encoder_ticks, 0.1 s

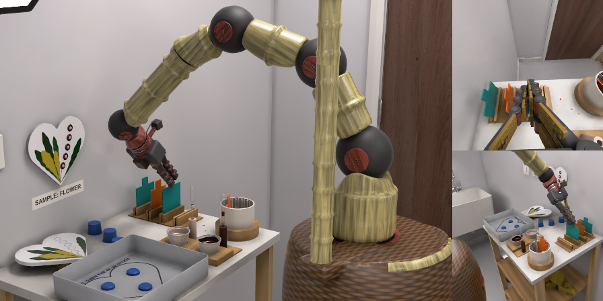R joints -25 29 34 72 -51 63 -52, 683 97 131, 22 -66 -72, -95 -33 0, 2. Torso joints 258. Camera -980 1202 785, 75 -60 -28, -62 -79 0
1760,2378,2433,2873,1468,2761,1459,2,258

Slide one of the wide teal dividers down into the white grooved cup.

1761,2332,2417,2894,1481,2782,1427,0,258
